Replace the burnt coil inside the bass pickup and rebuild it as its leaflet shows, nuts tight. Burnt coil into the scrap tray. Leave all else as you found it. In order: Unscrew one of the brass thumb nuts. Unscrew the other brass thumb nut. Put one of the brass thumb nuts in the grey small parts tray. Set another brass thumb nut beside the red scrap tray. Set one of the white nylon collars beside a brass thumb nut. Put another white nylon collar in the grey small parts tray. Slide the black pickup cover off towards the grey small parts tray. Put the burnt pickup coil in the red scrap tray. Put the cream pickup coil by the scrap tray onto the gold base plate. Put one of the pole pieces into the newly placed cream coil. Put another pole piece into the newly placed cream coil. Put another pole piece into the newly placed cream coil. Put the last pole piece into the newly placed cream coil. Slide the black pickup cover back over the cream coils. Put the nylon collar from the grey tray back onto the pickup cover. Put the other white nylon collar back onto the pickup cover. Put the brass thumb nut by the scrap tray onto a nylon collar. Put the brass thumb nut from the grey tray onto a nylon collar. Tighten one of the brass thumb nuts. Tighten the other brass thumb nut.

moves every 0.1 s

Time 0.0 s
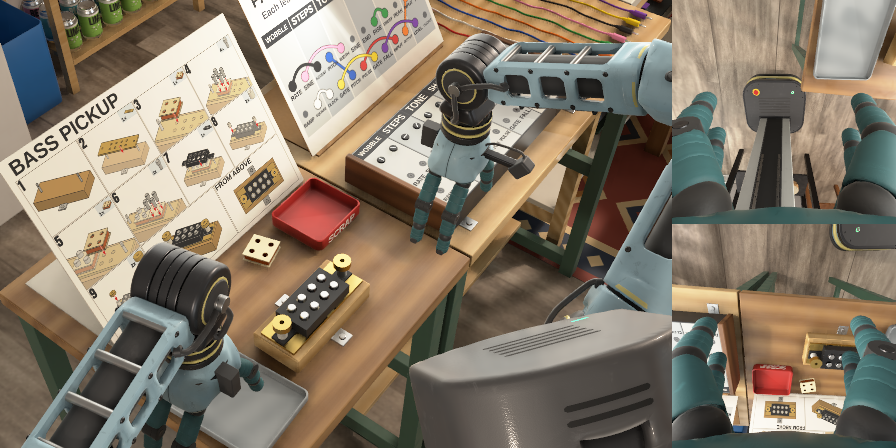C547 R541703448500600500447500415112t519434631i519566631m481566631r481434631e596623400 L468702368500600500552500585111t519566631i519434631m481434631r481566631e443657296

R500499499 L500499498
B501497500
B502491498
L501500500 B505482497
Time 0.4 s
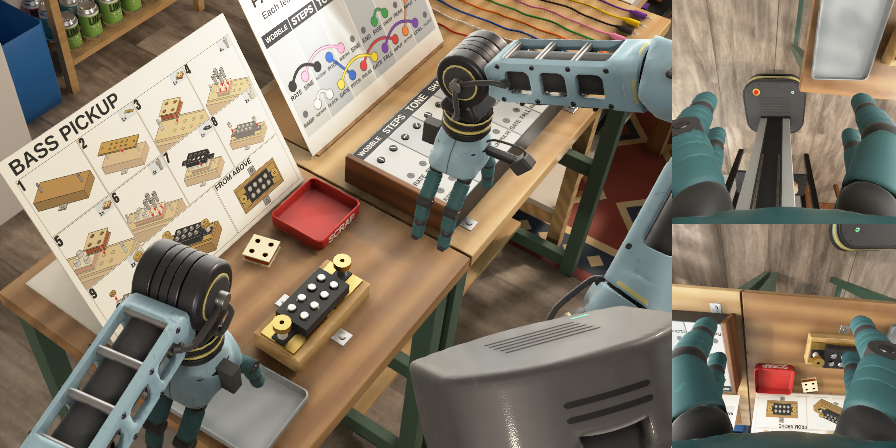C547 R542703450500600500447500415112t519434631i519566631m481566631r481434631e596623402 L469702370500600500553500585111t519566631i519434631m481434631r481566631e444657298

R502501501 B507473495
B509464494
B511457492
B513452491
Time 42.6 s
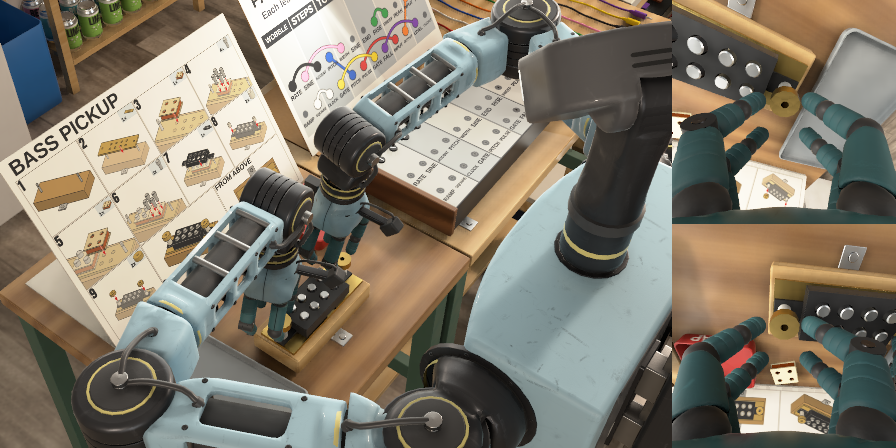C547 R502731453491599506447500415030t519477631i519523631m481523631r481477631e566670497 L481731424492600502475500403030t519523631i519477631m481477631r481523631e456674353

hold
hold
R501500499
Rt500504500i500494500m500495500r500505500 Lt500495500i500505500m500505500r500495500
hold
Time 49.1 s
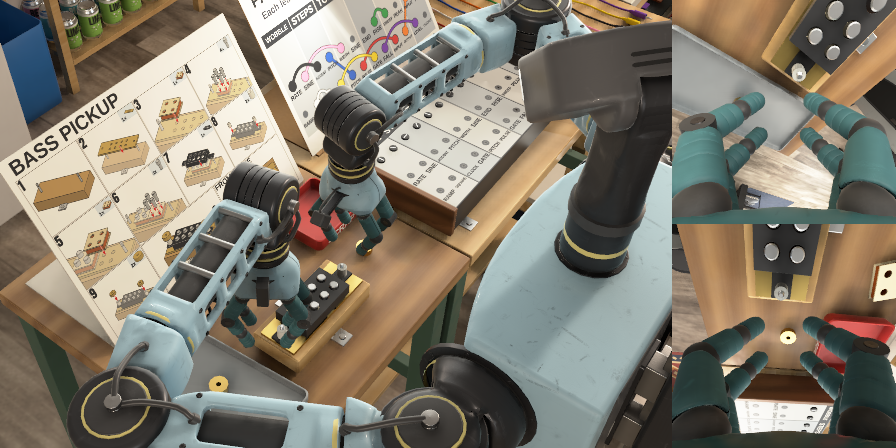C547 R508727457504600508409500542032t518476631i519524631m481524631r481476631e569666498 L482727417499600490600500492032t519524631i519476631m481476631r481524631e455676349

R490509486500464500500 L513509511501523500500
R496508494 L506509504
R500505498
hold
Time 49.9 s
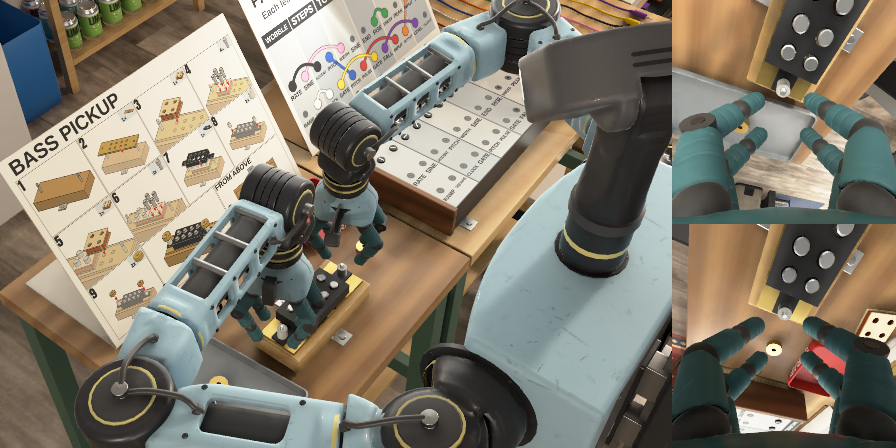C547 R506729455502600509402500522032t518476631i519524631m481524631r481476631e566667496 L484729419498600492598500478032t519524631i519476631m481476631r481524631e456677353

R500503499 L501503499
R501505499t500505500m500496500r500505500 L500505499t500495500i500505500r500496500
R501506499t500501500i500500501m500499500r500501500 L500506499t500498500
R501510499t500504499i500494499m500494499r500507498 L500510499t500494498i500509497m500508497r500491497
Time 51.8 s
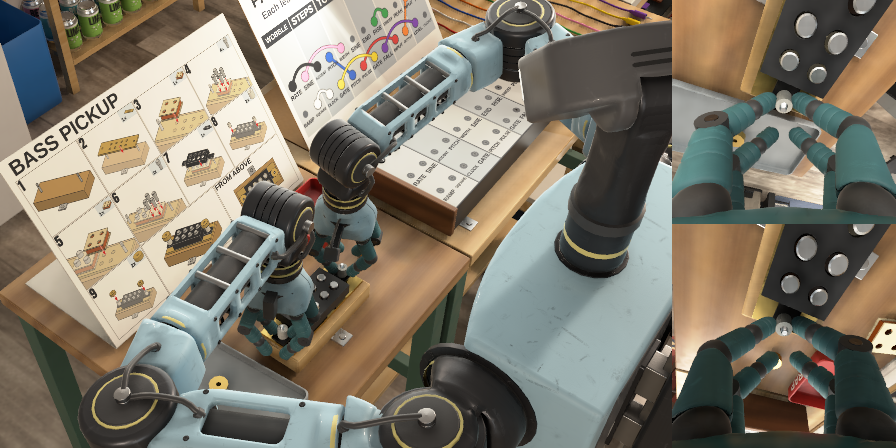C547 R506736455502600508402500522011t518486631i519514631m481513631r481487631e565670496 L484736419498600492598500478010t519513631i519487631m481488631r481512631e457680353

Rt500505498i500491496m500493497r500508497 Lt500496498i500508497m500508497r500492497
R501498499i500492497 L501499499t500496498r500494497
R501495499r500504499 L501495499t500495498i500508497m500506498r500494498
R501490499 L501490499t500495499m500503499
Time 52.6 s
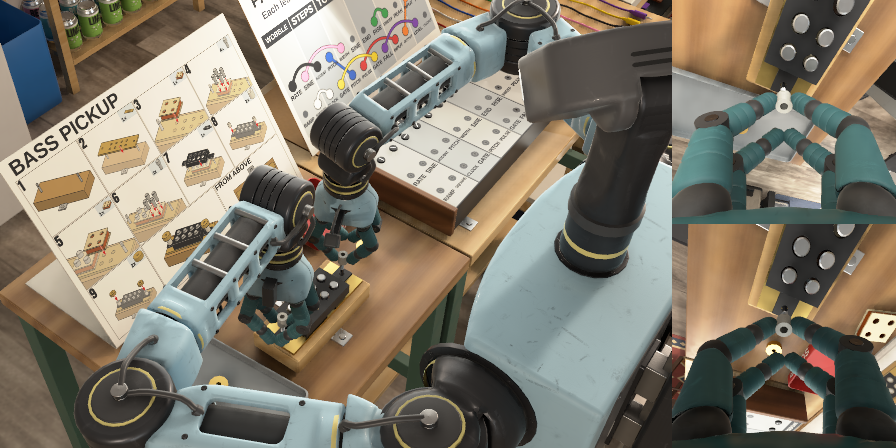C547 R506728455502600508402500522009t518488631i519513631m481507629r481493629e566667496 L484729419498600492598500478008t519512631i519487631m481493629r481507629e456677353

R512479506500524500500e512489505 L496479489499484500500
R524486513500547500500e522492508 L490486478500469500500
R535497520500563500500 L485496467500458499500
R540507524500570500500 L481505460500454500500
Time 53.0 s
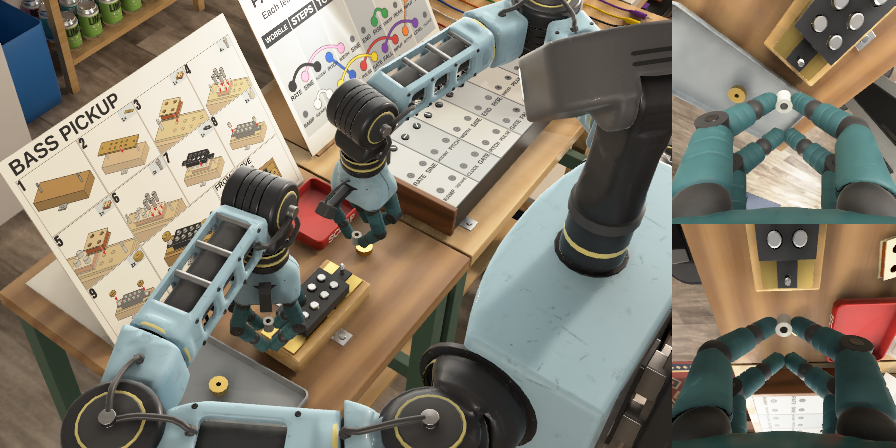C547 R515725460505600506428500569009t518488631i519513631m481507629r481493629e573665499 L481725411501600493599500514008t519512631i519487631m481493629r481507629e455675346

R539519523500572500500 L480517460499452500500
R534529518500572499500 L481526464499452500500
R524535510500572499500 L487533475499452499500
R514536502500568499500e513512501 L493536485499455500500
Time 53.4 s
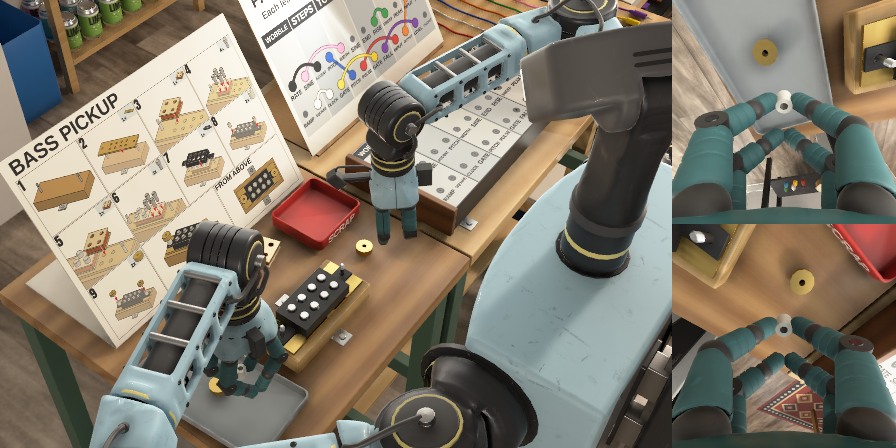C547 R525734465508600499506500600009t518488631i519513631m481507629r481493629e587670502 L475734400506600494575499566008t519512631i519487631m481493629r481507629e456678330

R506534498500548500500e505511500 L498534493500468500500
R503529498500525500500 L500530497
R502523499 L501523499
R501516500 L501516499
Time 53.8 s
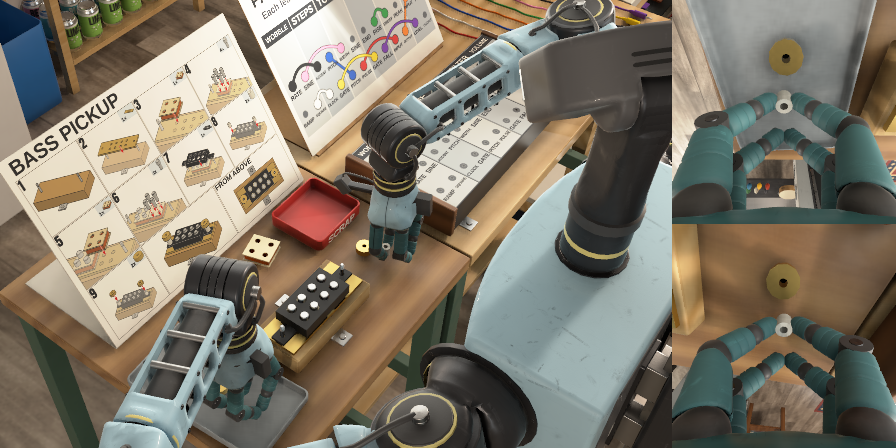C547 R526744465508600496537500593009t518488631i519513631m481507629r481493629e588673502 L475744399507600495560500580008t519512631i519487631m481493629r481507629e457683327

R501510499 L501509500
L501504499
hold
hold
hold
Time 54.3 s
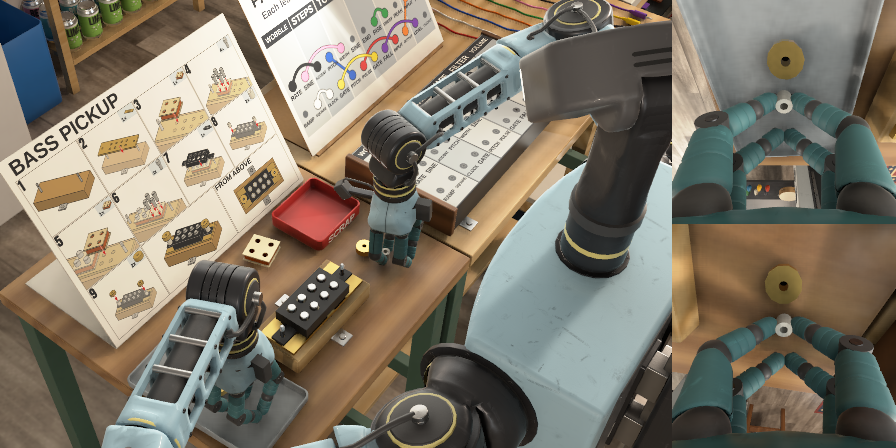C547 R526746465508600496537500593009t518488631i519513631m481507629r481493629e587674502 L475745399507600495560500580008t519512631i519487631m481493629r481507629e457683327

hold
Rt500502499i500496499m500499500r500501500 Lt500498499i500504499m500501499r500499499
Rt500499500i500499500m500499500r500499500 Lt500501500i500501500m500499500r500499500
Rt500498500i500502500m500502500r500498500 Lt500502500i500498500m500498500r500502500
R500498500t500496500i500504500m500505500r500496500 L501498500t500504500i500495500m500496500r500504500
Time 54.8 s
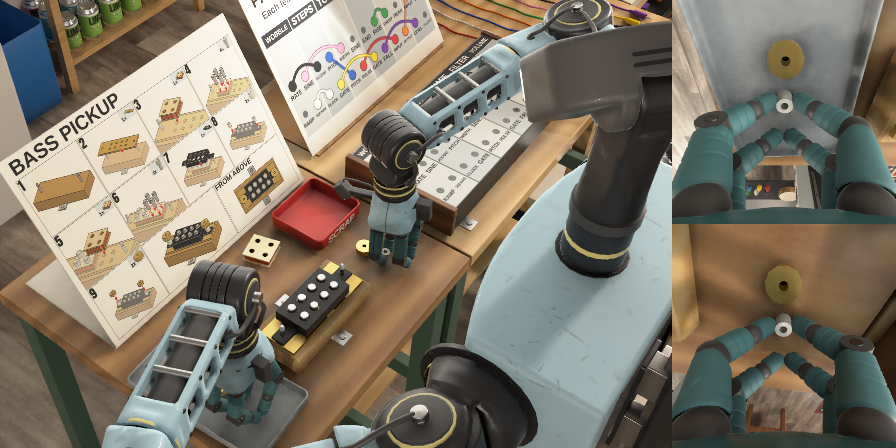C547 R526746465508600496537500593012t518486631i519514631m481508629r481492629e587674502 L475745399507600495560500580011t519514631i519486631m481492629r481508629e457683327

R500489500t500490500i500511500m500512501r500488501 L501490500t500510500i500488500m500488501r500513501
R501480500501503500500t500481500i500520500m500523502r500477502 L501480501500497500500t500522500i500476500m500475502r500525502
R501476499501520501500i500517500m500521502r500478502 L504470504500482501500t500522500i500478500m500473502r500527502
R501478499501540502500 L507464511501466502500e497488510
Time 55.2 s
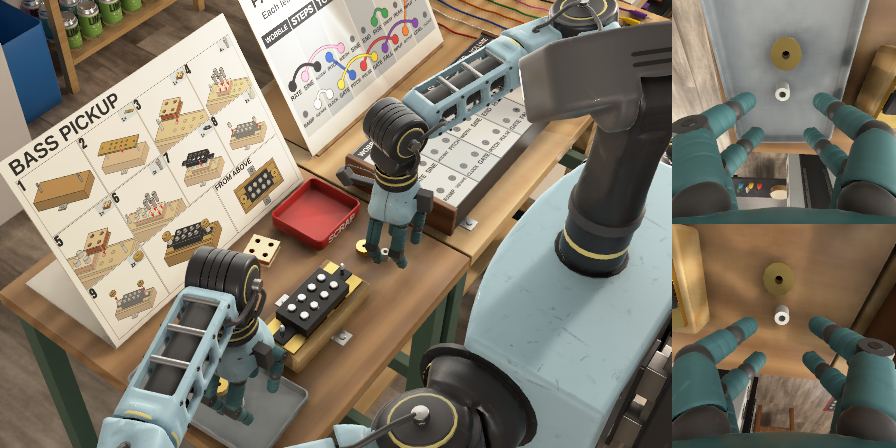C547 R526740465507600496549500587047t518468631i519531631m481528631r481472631e589672502 L475738400507600496550500586053t519535631i519465631m481469631r481531631e457682327

R499478500501554502500m500508500r500492500 L515464524501454502500i500493500r500512500e495489523
R497476500502559502500m500504500 L522468538500449502500t500502500m500495500
R493475500502561501500r500498500 L528476549500448502500
R490475500502561501500 L532482555500448503500
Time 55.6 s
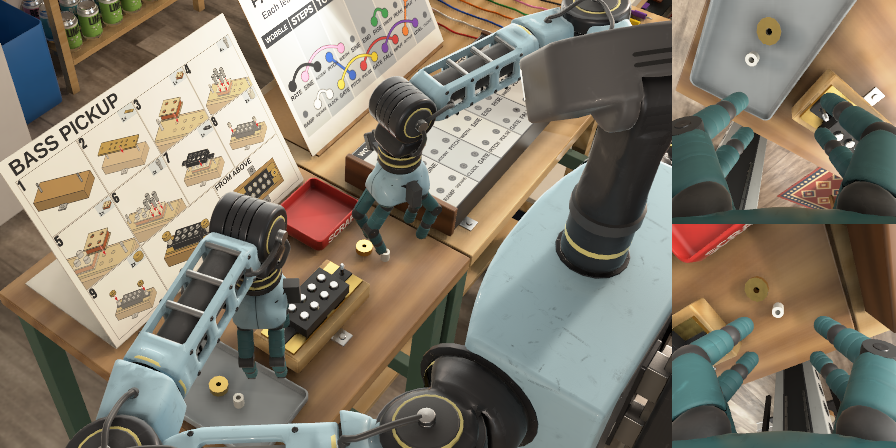C547 R524732465501600496594500535051t518466631i519534631m481534631r481467631e591670502 L482728414505600500493500600061t519539631i519461631m481462631r481539631e455679339

R485479499502561500500e487491500 L533490556500448503500
R482483499503561500500e481491498 L533496555500448503500
R481492498503561499500e478494498 L529504548499448502500
R484499499503558499500e481499498 L524510539499450502500
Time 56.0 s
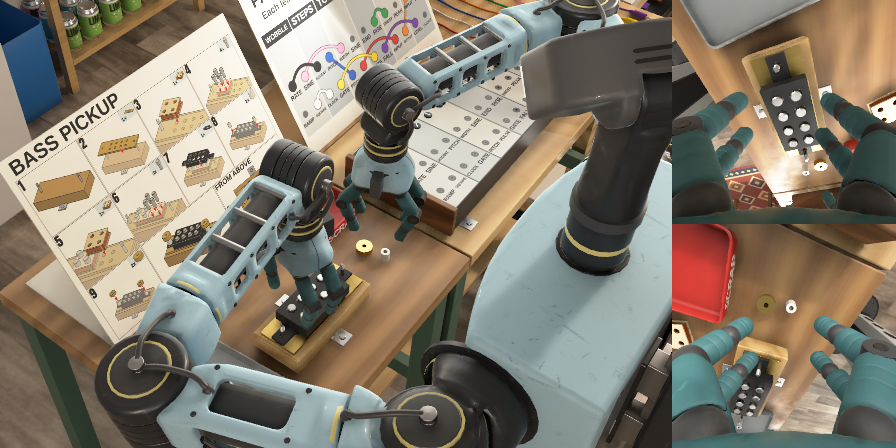C547 R518727465500600499593500464051t518466631i519534631m481534631r481466631e586668502 L493727432501600500436501577061t519539631i519461631m481462631r481539631e459679361

R489502499502541500500e486501498 L515516525500465502500
Re494500499 L508520511501481501500
L503521502
L500518499
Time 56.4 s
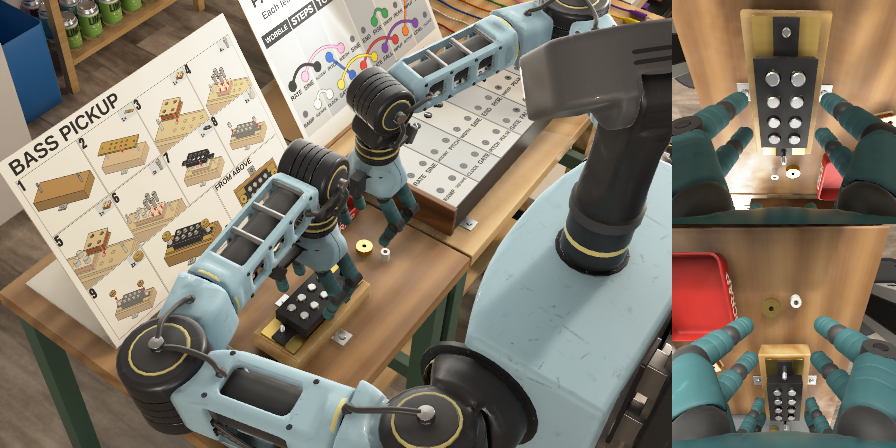C547 R516728465500600500580500440051t518466631i519534631m481534631r481466631e583667501 L496734437500600500420500559061t519539631i519461631m481462631r481539631e462682368

L500514499
L500511499
hold
hold
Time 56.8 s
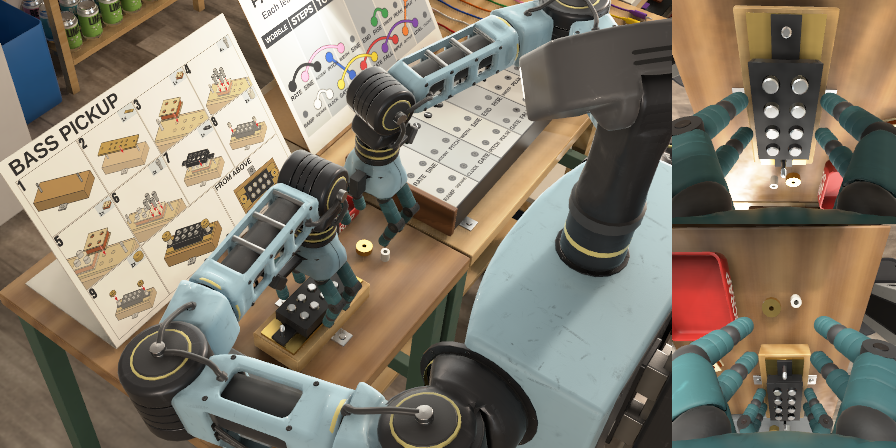C547 R516728465500600500580500440051t518466631i519534631m481534631r481466631e583667501 L496737437500600500420500559061t519539631i519461631m481462631r481539631e463684368

hold
L500500499
hold
L500500499
hold
hold
L500500498
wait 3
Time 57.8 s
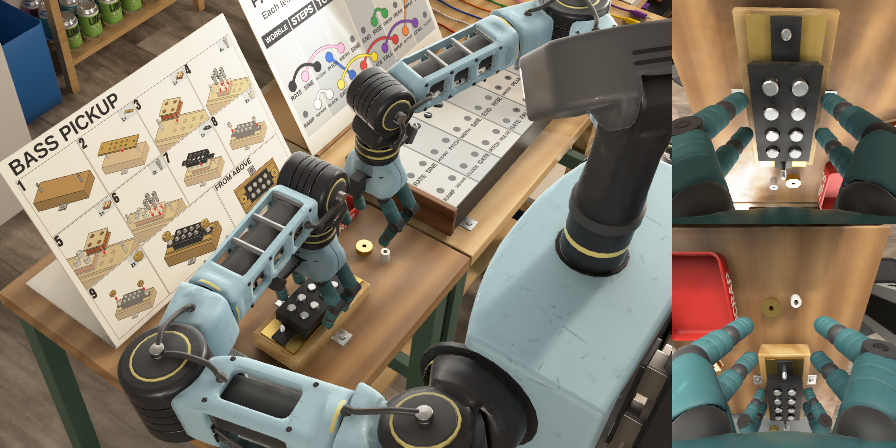C547 R516728465500600500580500440051t518466631i519534631m481534631r481466631e583667501 L495737437500600500420500560061t519539631i519461631m481462631r481539631e462684368

Lt500495500i500505500m500505500r500495500
L500499499
Lt500495500i500505500r500495500
Lt500495500i500505500m500505500r500495500
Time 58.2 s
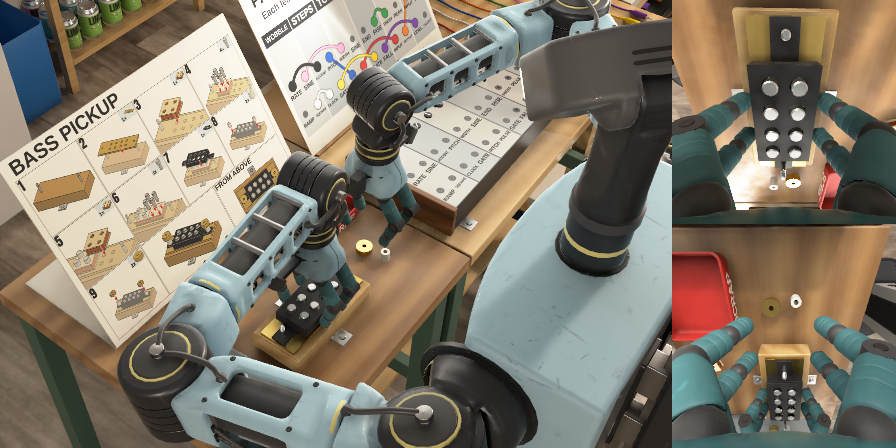C547 R516728465500600500580500440051t518466631i519534631m481534631r481466631e583667501 L495737437500600500420500560051t519534631i519466631m481466632r481534631e462684368

Lt500499500i500501500m500501500r500499500
Lt500495499i500509499m500509498r500492499
Lt500490498i500517497m500517496r500484497
Lt500487497i500521495m500521495r500479495
hold
L500495499
L500489499
L500483499
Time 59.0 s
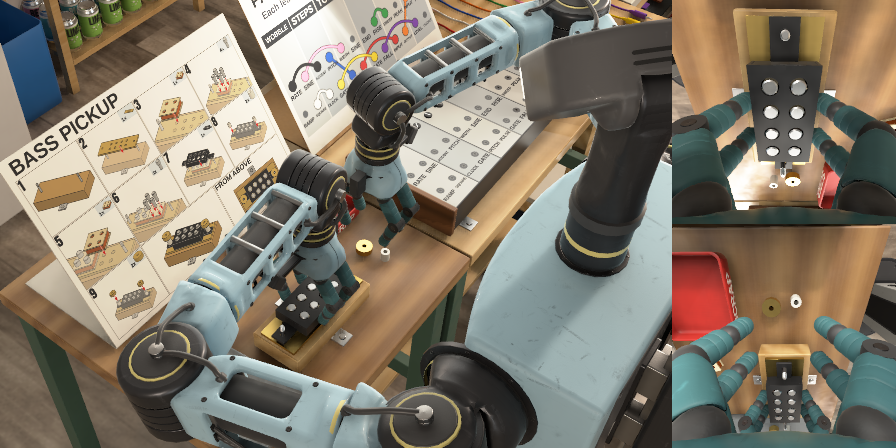C547 R516728465500600500580500440051t518466631i519534631m481534631r481466631e583667501 L495736437500600500420500560048t519532630i519468631m481468631r481532631e462683368

L501478499
L501474499
R500499497 L499473497
R494499490 L491477487
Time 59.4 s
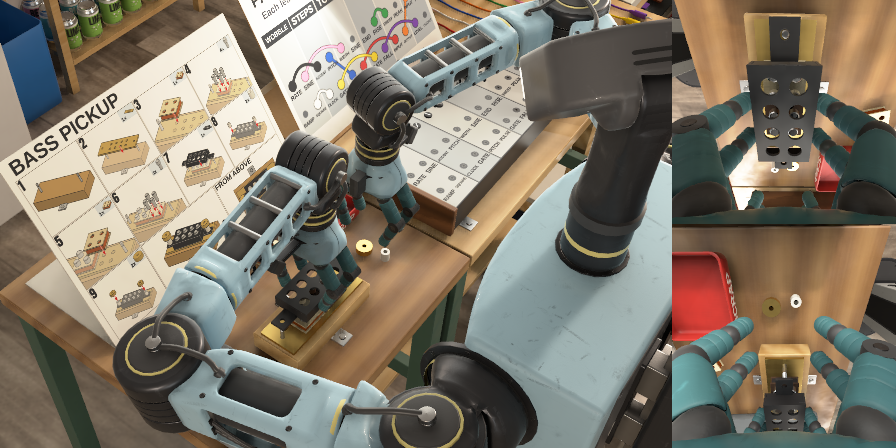C547 R516728465500600500580500440051t518466631i519534631m481534631r481466631e583667501 L495728437500600500420500560048t519532630i519468631m481468631r481532631e462680368

R487500481 L482484475
R480500473 L472490462
R476501466 L465494452
R473501463 L461497446
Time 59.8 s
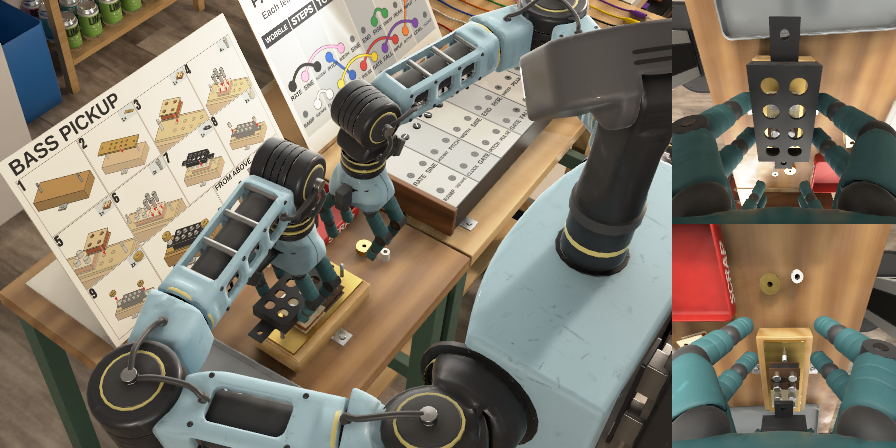C547 R510728457500600500580500440051t518466631i519534631m481534631r481466631e574668499 L487723426500600501420500560048t519532630i519468631m481468631r481532631e457678356

R472501461 L459499444
R473500461 L459501444
R474500463 L461502446
R477501467 L466505452
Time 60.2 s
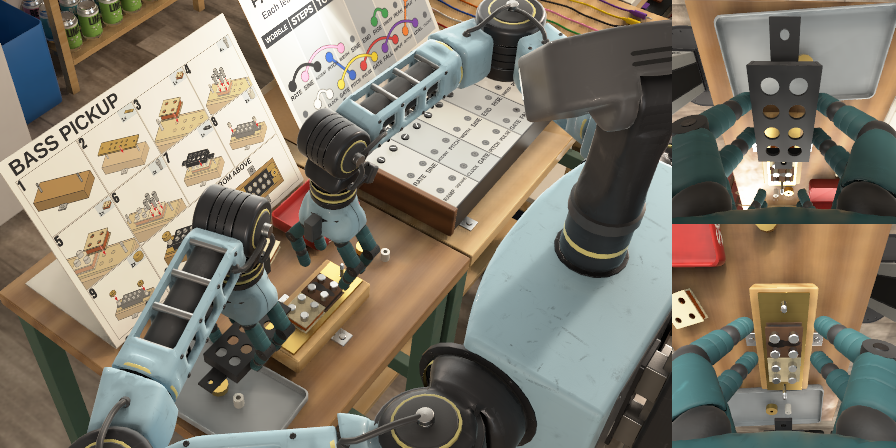C547 R501728444500600500580500440051t518466631i519534631m481534631r481466631e559668493 L473723407500600501420500560048t519532630i519468631m481468631r481532631e455677333

R480502472 L472507460
R488501482 L482505474
R495500491
hold
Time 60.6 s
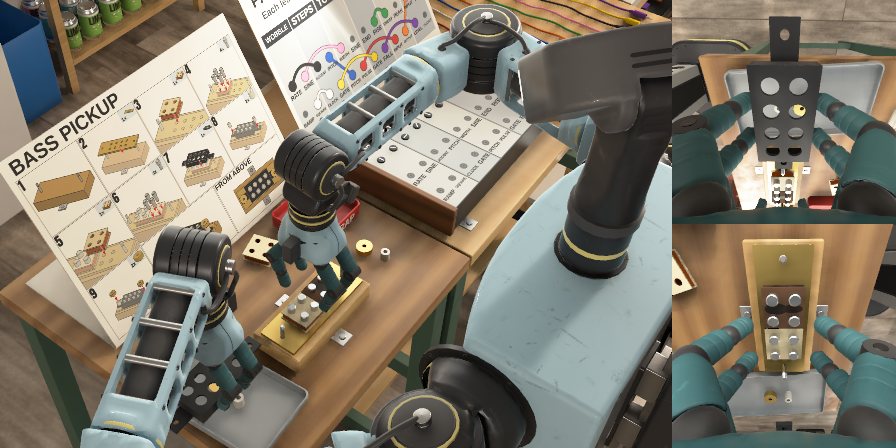C547 R495729436500600500580500440051t518466631i519534631m481534631r481466631e552669488 L465725396501600501420500560048t519532630i519468631m481468631r481532631e458677320

L501500500
hold
hold
hold
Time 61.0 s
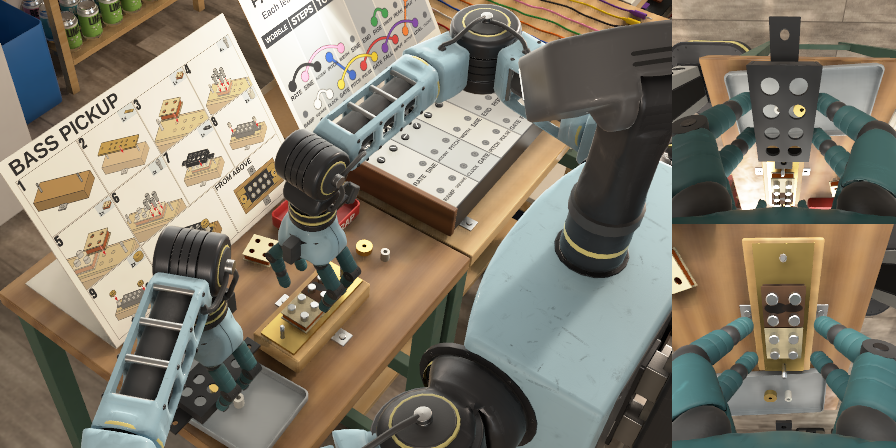C547 R495729436500600500580500440051t518466631i519534631m481534631r481466631e552669488 L465725396500600500420500560048t519532630i519468631m481468631r481532631e458677320

hold
L502499501
hold
hold
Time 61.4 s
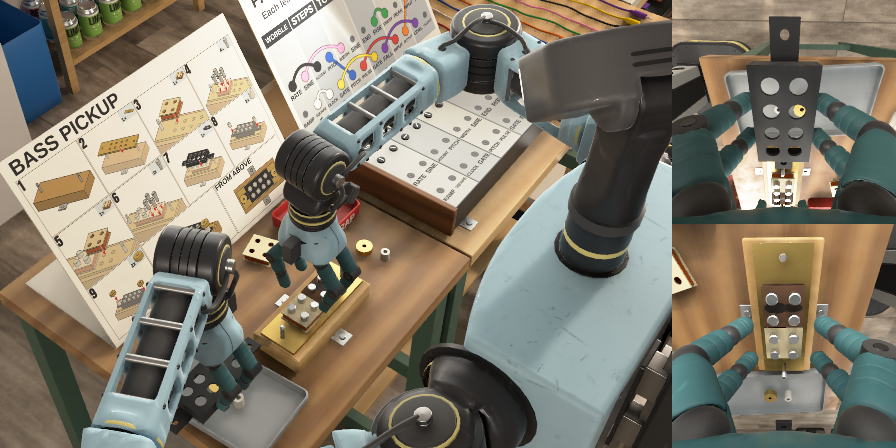C547 R495729436500600500580500440051t518466631i519534631m481534631r481466631e552669488 L465725397500600500420500559048t519532630i519468631m481468631r481532631e457677321

hold
R508509509
R513517516
R513523515
R508522509e506505504
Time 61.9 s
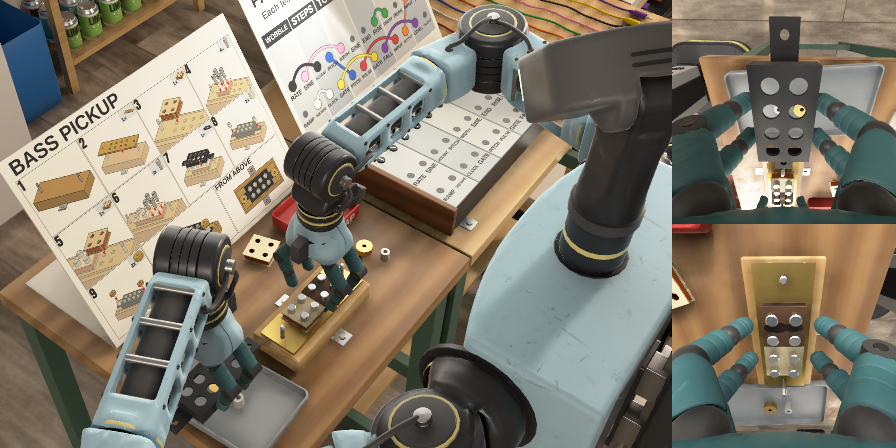C547 R498733440500600500580500440051t518466631i519534631m481534631r481466631e556671490 L465725397500600500420500560048t519532630i519468631m481468631r481532631e457677321

R504515503e500503501 Le500499501
hold
hold
hold
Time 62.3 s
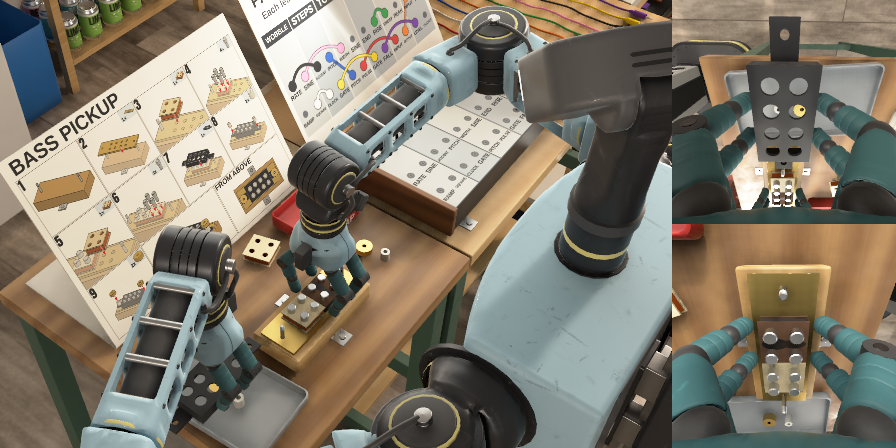C547 R499737441500600500580500440051t518466631i519534631m481534631r481466631e556672491 L465725397500600500420500560048t519532630i519468631m481468631r481532631e457677321

R501500500
hold
Rt500505500i500495500m500495500r500505500
hold
Ri500495500m500495500r500505500
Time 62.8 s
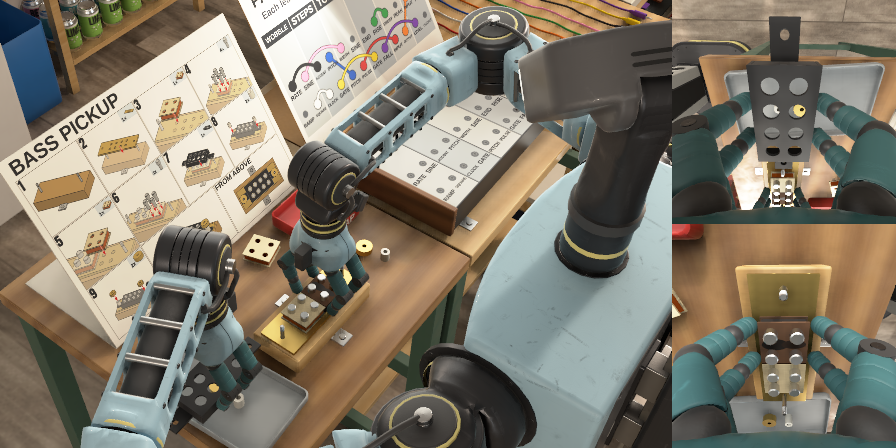C547 R498737441500600500580500440044t518470631i519530631m481530631r481470631e556672491 L465725397500600500420500560048t519532630i519468631m481468631r481532631e457677321

Rt500505500i500495500m500495500r500505500
Ri500495500m500495500r500505500
Rt500501500i500498500m500499500r500502500
Rt500504499i500492498m500492498r500508498
Rt500508498i500485496m500486496r500514496
Rt500511497i500482495m500483495r500517495
hold
R501495500m500484496
R501489500
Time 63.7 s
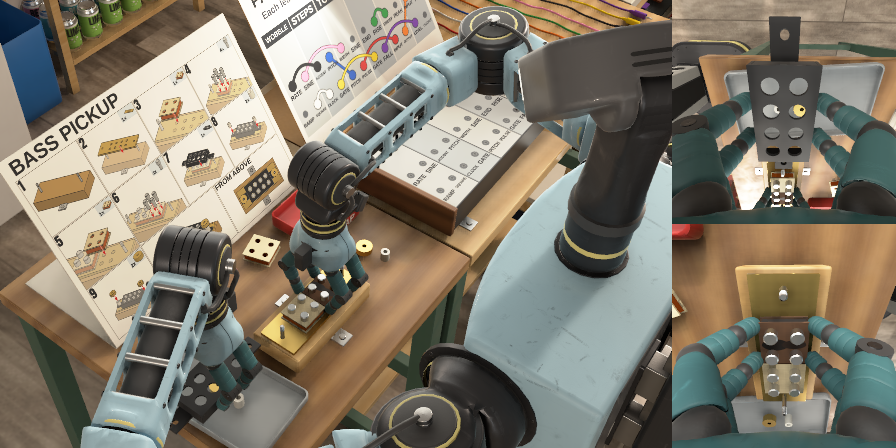C547 R498737441500600500580500440039t518473630i519528631m481528631r481473631e556672491 L465725397500600500420500560048t519532630i519468631m481468631r481532631e457677321

R501481500
R501474499
R500473509500489500500
R499479528500467499500
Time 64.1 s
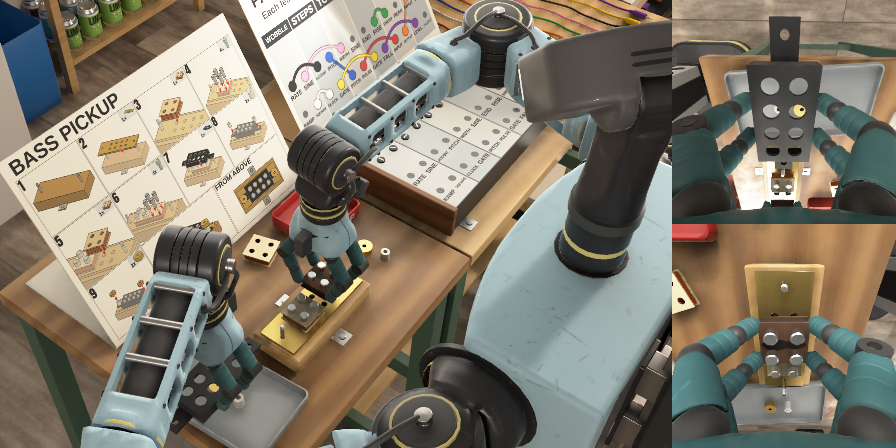C547 R498730442500600500582501443039t518473630i519528631m481528631r481473631e557668491 L465725397500600500420500560048t519532630i519468631m481468631r481532631e457677321

R498487549500448499500
R498494566500438500500
R497500576500435500500
R497505580500434500500
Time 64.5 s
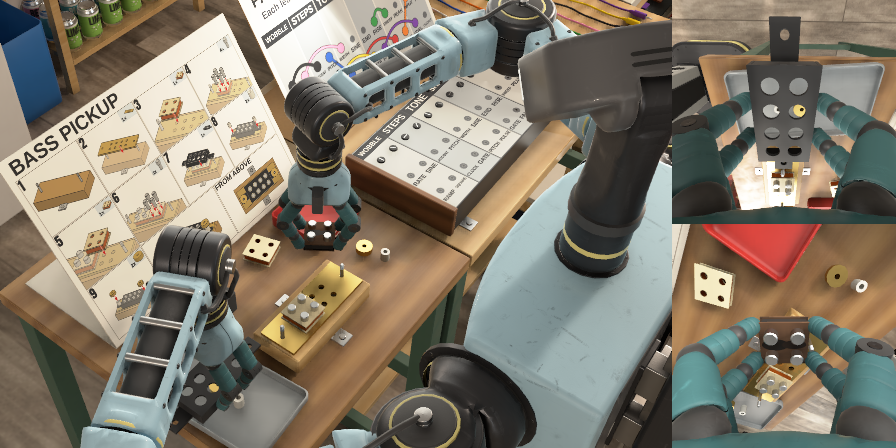C547 R497727462500600499600500506039t518473630i519528631m481528631r481473631e565668496 L465725397500600500420500560048t519532630i519468631m481468631r481532631e457677321

R497512575501433500500
R498519563501433501500
R499522545501445501500
R500519525501467501500
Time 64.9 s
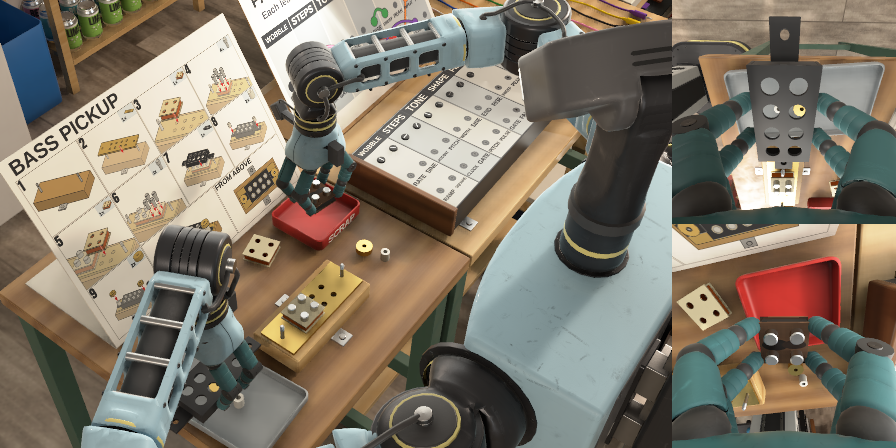C547 R496733484501600499568500573039t518473630i519528631m481528631r481473631e571671498 L465725397500600500420500560048t519532630i519468631m481468631r481532631e457677321

R501512510
R501506502
hold
hold
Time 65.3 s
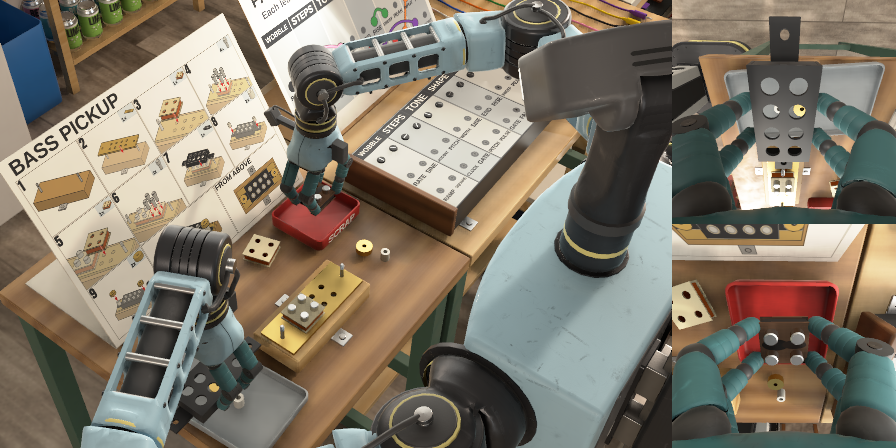C547 R496736487500600500558500581039t518473630i519528631m481528631r481473631e571672498 L465725397500600500420500560048t519532630i519468631m481468631r481532631e457677321

hold
R501506498
R501512497500501500500
R501518497500502500500
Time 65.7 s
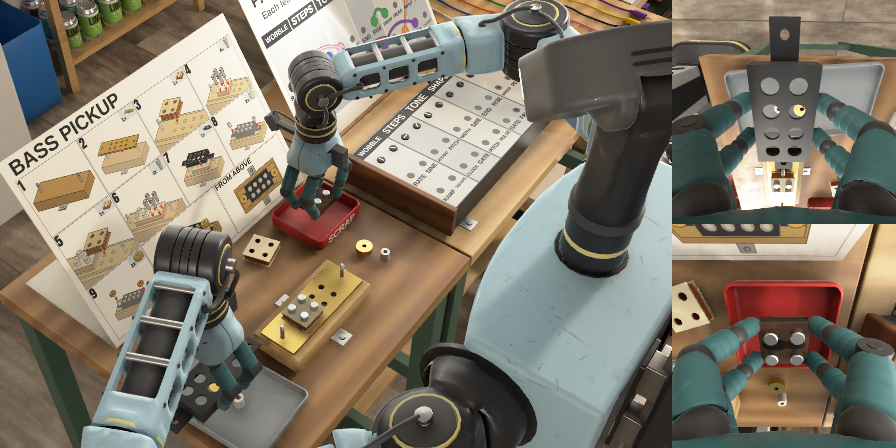C547 R495739487500600500559500581039t518473630i519528631m481528631r481473631e571673498 L465725397500600500420500560048t519532630i519468631m481468631r481532631e457677321

R501520498
R501518499
R501514499
hold
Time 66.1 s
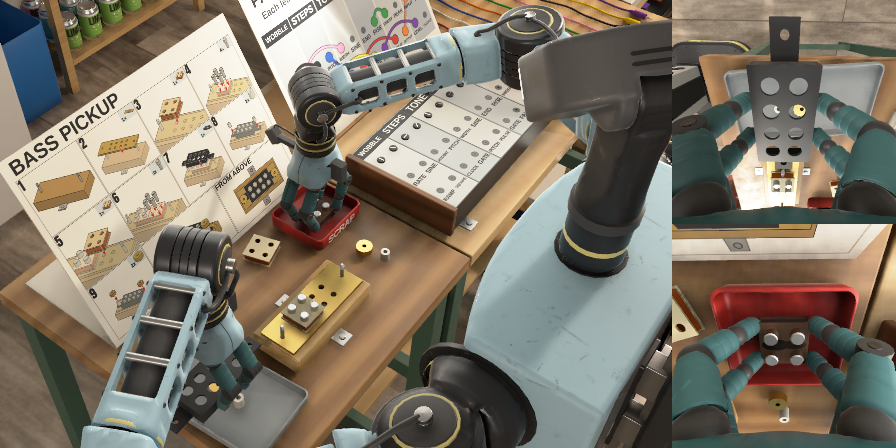C547 R495745486500600500560500580039t518473630i519528631m481528631r481473631e570675498 L465725397500600500420500560048t519532630i519468631m481468631r481532631e457677321

hold
R501500500
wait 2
Rt500505499i500491498m500492498r500508498
Rt500501500i500501500m500501500r500501500
Rt500498500i500502500m500502500r500498500
R501498499t500496500i500504500m500504500r500496500
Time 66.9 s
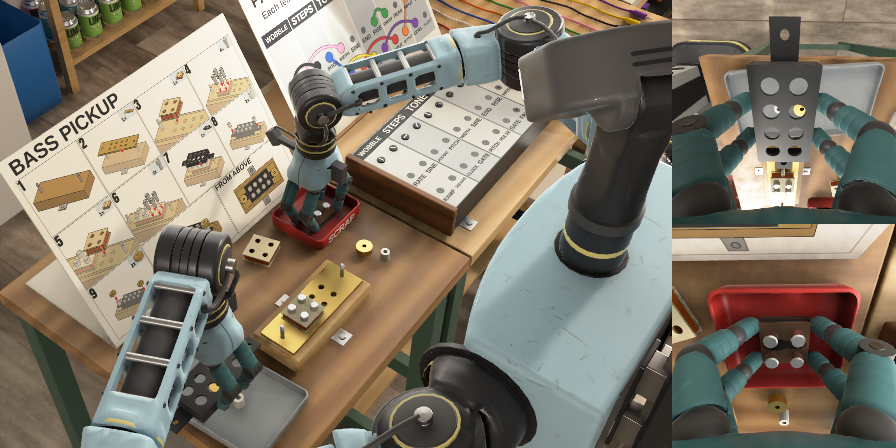C547 R495745486500600500560500580043t518471630i519530631m481530631r481471631e570676498 L465725397500600500420500560048t519532630i519468631m481468631r481532631e457677321

R501493499t500495500i500504500m500504500r500495500
R501486499t500497500i500503500m500503500
R501478500t500498500e500489501
R499473498500504500500m500501500e497487500
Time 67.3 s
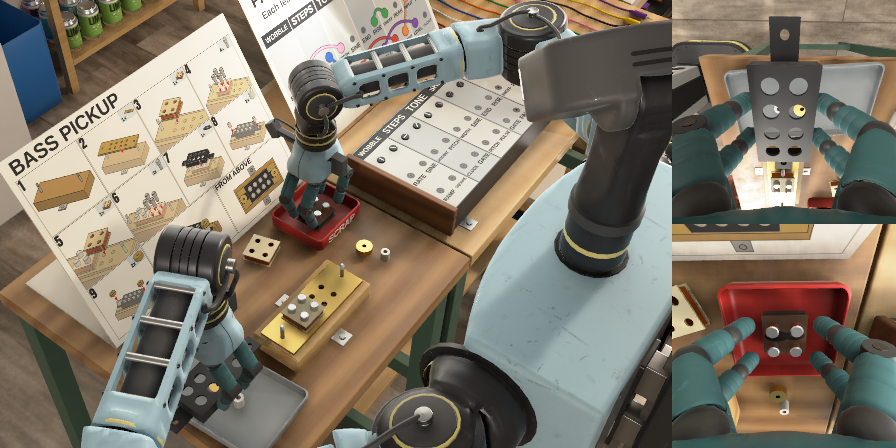C547 R495740486500600500560500580049t518467630i519533631m481533631r481467631e571674498 L465725397500600500420500560048t519532630i519468631m481468631r481532631e457677321

R489476489500523500500t500499500i500501500m500501500r500499500e488488496
R477482479500546500500
R465490468500563500500
R457496462500569500500
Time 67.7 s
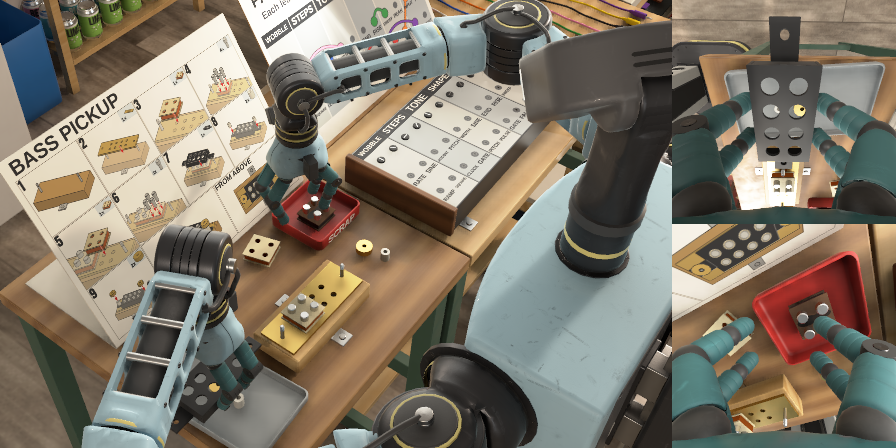C547 R487734479500600500593500538051t518467630i519533631m481533631r481467631e564671495 L465725397500600500420500560048t519532630i519468631m481468631r481532631e457677321

R457503462500571500500
R463508467500568500500
R477512478500548501500
R490512489
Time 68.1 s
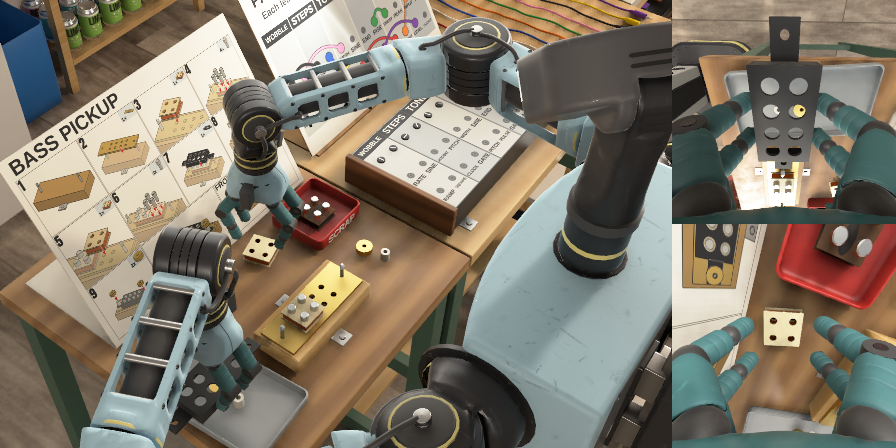C547 R475737469501600500595499469051t518467630i519533631m481533631r481467631e550673486 L465725397500600500420500560048t519532630i519468631m481468631r481532631e457677321

R498509496
R501505499500502501500
hold
hold
R501499500
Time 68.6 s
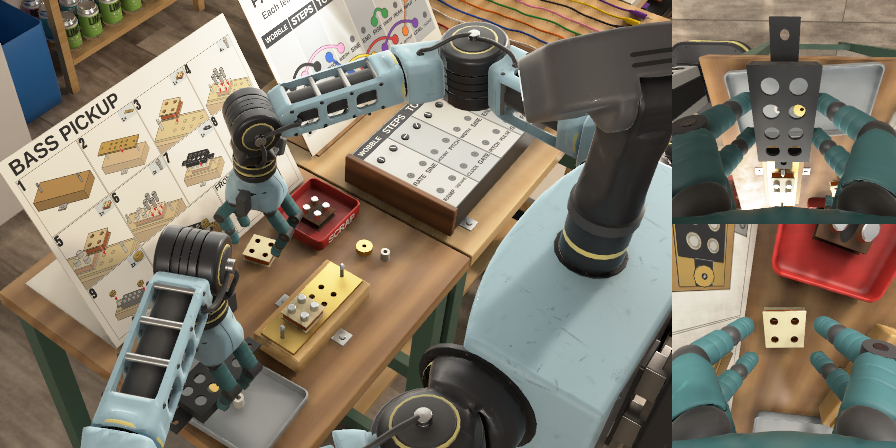C547 R475739468500600500594500465051t518467630i519533631m481533631r481467631e549674485 L465725397500600500420500560048t519532630i519468631m481468631r481532631e457677321

hold
hold
R501504499
R501509499
R502514499
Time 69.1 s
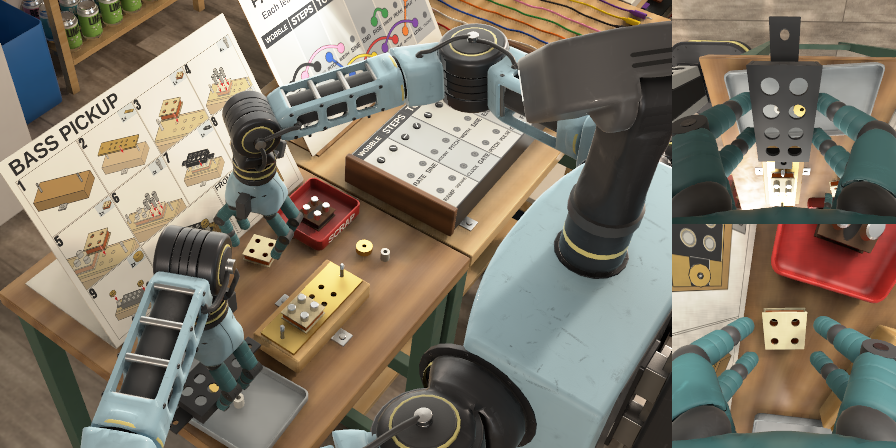C547 R475741468500600500594500465051t518467630i519533631m481533631r481467631e549675485 L465725397500600500420500560048t519532630i519468631m481468631r481532631e457677321

R502515500
R502514500
R501510500
R501506500
